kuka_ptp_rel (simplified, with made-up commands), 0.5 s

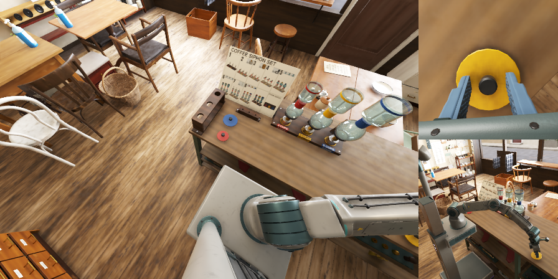R joints 53 74 -33 52 43 54 -41, 365 -654 792, 12 -12 -99, -70 -71 0, 42. Torso joints 529. Base. Camera -22 182 1520, 39 23 -89, 52 -86 0

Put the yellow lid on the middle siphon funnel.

PTP_REL {A1 0.05, A2 0.30, A3 0.13, A4 -0.09, A5 0.01, A6 -0.20, A7 0.01}
GRIP(1.6)
